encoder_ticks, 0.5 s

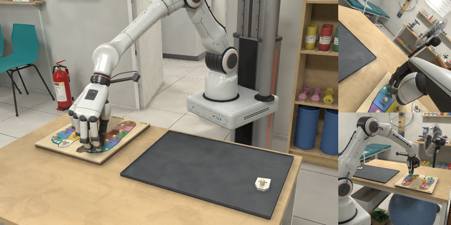R joints -4 28 91 26 35 -66, 748 129 43, 4 -2 -100, 82 57 2, 13, tips 21 48 177, 34 83 178, 9 83 178, -14 57 89, -30 56 81. Torso joints 348. Camera 1140 1083 588, -53 -74 -40, -80 60 -4
2002,2372,3083,2340,2444,1299,13,21,48,177,34,83,178,9,83,178,-14,57,89,-30,56,81,348

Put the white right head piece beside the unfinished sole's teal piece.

1967,2323,3103,2288,2449,1382,16,21,47,177,34,85,178,9,85,178,-14,57,94,-30,56,84,348
